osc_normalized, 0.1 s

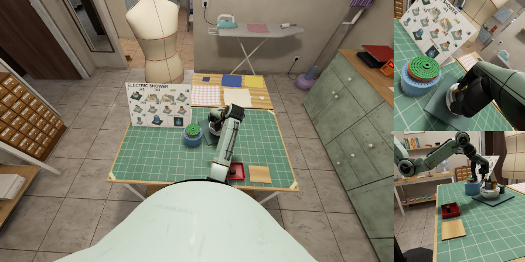R 675 -77 1012, 0 0 -100, 93 36 0, 24, tips 20 26 148, 20 84 149, 8 53 89, -13 48 80. Camera 102 4 1750, 58 3 -81, 5 -100 0

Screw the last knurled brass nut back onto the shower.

[0.029, 0.005, 0.016, 0.000, 0.000, 0.000, 0.57, 0.000, 0.000, 0.000, 0.000, 0.000, 0.000, 0.000, 0.000, 0.000, 0.000, 0.000, 0.000]
